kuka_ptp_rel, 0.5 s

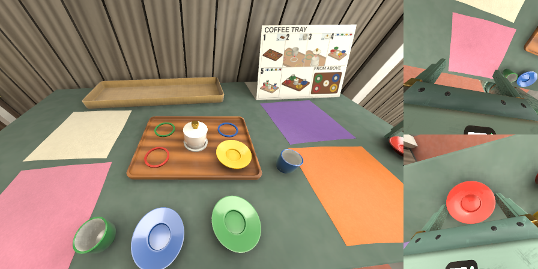R joints 129 85 -103 63 -130 117 -151, 460 -687 20, -2 0 -100, -100 0 2, 110. L joints 40 133 -6 121 164 -99 50, 397 398 183, 0 0 -100, 0 -100 0, 110. Torso joints 105. Base. Head -6 46. Camera 266 -8 352, 69 -7 -72, -10 -100 0

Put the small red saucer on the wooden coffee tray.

R: PTP_REL {A1 -0.37, A2 -0.01, A3 -0.08, A4 -0.05, A5 0.43, A6 -0.52, A7 0.27}
R: GRIP(105.0)
